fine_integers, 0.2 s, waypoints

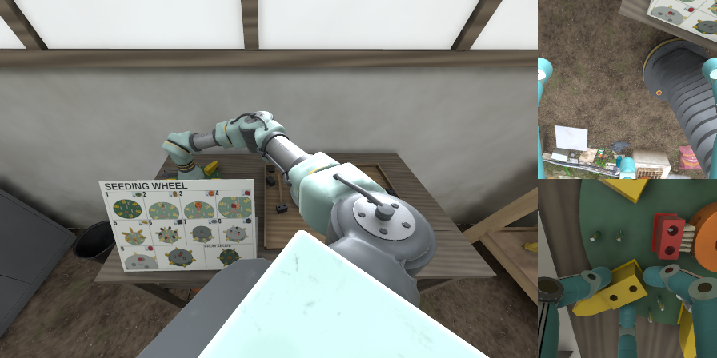R 598 -234 861, -2 2 -100, 18 -98 -2, 37, tips 0 -26 147, 23 13 146, -23 14 146. L 497 190 1209, 0 0 -100, 0 -100 0, 142, tips 0 82 147, 71 -41 147, -71 -41 147. Base. Head -50 46. Camera 79 -62 1442, 44 -53 -72, -77 -64 0
59777,-23424,86139,-31079,-2879,333,3656,0,-2579,14660,2282,1291,14640,-2315,1358,14646,49653,19020,120854,31414,-2,-19,14210,0,8200,14657,7108,-4106,14653,-7109,-4104,14653,0,0,0,-8727,8020

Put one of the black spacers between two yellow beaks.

59780,-23418,86490,-31080,-2879,327,3740,0,-2633,14655,2346,1316,14635,-2326,1378,14641,49646,19026,120863,31417,-1,-29,14210,0,8201,14657,7109,-4106,14653,-7109,-4104,14653,-17,-14,-2,-8725,8019
